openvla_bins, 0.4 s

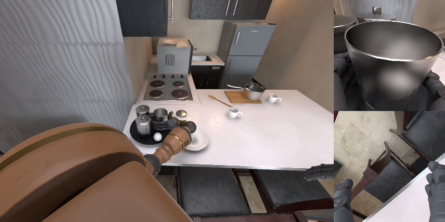R 630 288 485, 0 78 63, -70 -45 56, 126, tips 0 -75 145, 23 74 147, 0 74 147, -23 74 147. L -44 62 918, -78 -15 60, 58 -51 63, 112, tips 0 65 145, 23 -64 147, 0 -65 147, -23 -64 146. Camera 1643, 0 -78 -63

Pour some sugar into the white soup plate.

128 128 128 128 128 128 255 128 128 128 128 128 128 128 128 128 128 128 128 142 128 115 128 128 128 226 128 126 129 128 129 128 128 129 128 128 129 128
